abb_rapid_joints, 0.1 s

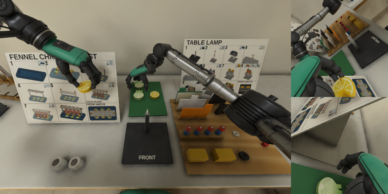R joints 80 17 -61 73 80 -72 -27, 584 40 77, -1 0 -100, 28 96 0, 70, tips 15 4 124, 24 89 125, 7 89 126, -10 40 66, -21 39 60. L joints 78 61 -44 105 115 -92 -44, 449 204 208, 0 -1 -100, 0 100 -1, 43, tips 15 -16 125, 24 -74 125, 6 -73 125, -10 -41 65, -22 -39 59. Torso joints 198. Base. Head 0 34. Camera 167 0 427, 71 0 -71, 0 -100 0
T_ROB_R: MoveAbsJ [79.7,17.4,-61.0,73.4,80.5,-71.5,-26.8], vmax, fine, tool0;
T_ROB_R: g_MoveTo 69.8;
T_ROB_R: Set_thumb [15.1,4.1,124.5];
T_ROB_R: Set_index [23.7,88.9,125.4];
T_ROB_R: Set_middle [6.6,88.9,125.6];
T_ROB_R: Set_ring [-9.8,40.2,66.1];
T_ROB_R: Set_little [-21.0,39.4,59.7];
T_ROB_L: MoveAbsJ [78.4,61.5,-44.4,104.8,114.6,-91.7,-44.3], vmax, fine, tool0;
T_ROB_L: g_MoveTo 42.7;
T_ROB_L: Set_thumb [15.0,-15.8,124.7];
T_ROB_L: Set_index [23.6,-73.8,125.5];
T_ROB_L: Set_middle [6.2,-73.2,125.2];
T_ROB_L: Set_ring [-9.9,-40.7,64.8];
T_ROB_L: Set_little [-21.6,-39.5,58.8];
Set_torso [197.5];
Set_base [0.0,0.0,0.0];
Set_head [0.1,34.5];

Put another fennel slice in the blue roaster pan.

T_ROB_R: Set_thumb [15.2,4.8,124.5];
T_ROB_R: Set_index [23.7,89.0,125.3];
T_ROB_R: Set_middle [6.6,88.6,125.6];
T_ROB_R: Set_ring [-9.8,39.8,65.8];
T_ROB_R: Set_little [-21.4,39.3,59.0];
T_ROB_L: g_MoveTo 39.1;
T_ROB_L: Set_thumb [15.1,-18.7,124.4];
T_ROB_L: Set_index [23.4,-72.2,125.3];
T_ROB_L: Set_middle [6.1,-71.5,124.6];
T_ROB_L: Set_little [-21.4,-39.5,59.0];
Set_base [0.0,-0.1,0.0];
Set_head [0.0,34.4];
